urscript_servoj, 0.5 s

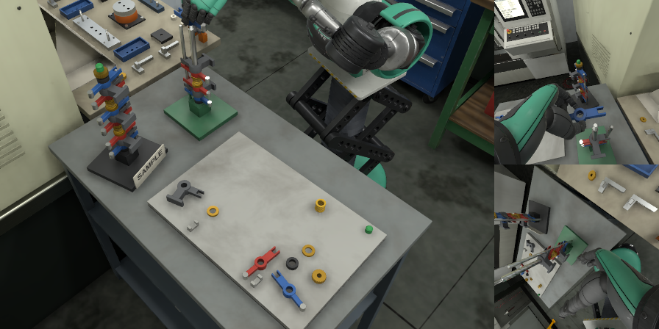R joints -1 77 30 119 122 -81 105, 404 -236 247, -2 99 -17, 40 -15 -90, 96, tips 15 -12 123, 21 106 124, 4 106 125, -13 107 122, -28 104 102. L joints 128 21 -81 93 79 -90 106, 513 -54 376, 18 -42 -89, -91 -41 1, 14, tips 15 -28 124, 15 -67 125, 7 -45 63, -10 -43 56, -22 -42 51. Torso joints 230. Base. Camera 918 925 1079, -31 -55 -77, -86 50 -1
servoj([-0.0104, 1.3387, 0.5312, 2.0802, 2.1269, -1.4076, 1.8282]) # right
rq_move(0) # right
set_thumb([0.015, -0.012, 0.123]) # right
set_index([0.021, 0.106, 0.124]) # right
set_middle([0.004, 0.106, 0.125]) # right
set_ring([-0.013, 0.107, 0.122]) # right
set_little([-0.028, 0.104, 0.102]) # right
servoj([2.2406, 0.3664, -1.4097, 1.6244, 1.3771, -1.5639, 1.8553]) # left
rq_move(219) # left
set_thumb([0.015, -0.028, 0.124]) # left
set_index([0.015, -0.067, 0.125]) # left
set_middle([0.007, -0.045, 0.063]) # left
set_ring([-0.010, -0.043, 0.056]) # left
set_little([-0.022, -0.042, 0.051]) # left
set_torso([0.230])
set_base([0.000, 0.000, 0.0000])

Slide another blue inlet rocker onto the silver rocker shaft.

servoj([-0.0108, 1.3373, 0.5314, 2.0800, 2.1268, -1.4079, 1.8275]) # right
servoj([2.2367, 0.3526, -1.4118, 1.6181, 1.3639, -1.5550, 1.8655]) # left
rq_move(255) # left
set_thumb([0.016, -0.040, 0.121]) # left
set_index([0.017, -0.055, 0.122]) # left
set_middle([0.007, -0.044, 0.063]) # left
set_ring([-0.010, -0.044, 0.056]) # left
set_little([-0.021, -0.041, 0.052]) # left
set_base([0.000, 0.000, -0.0004])
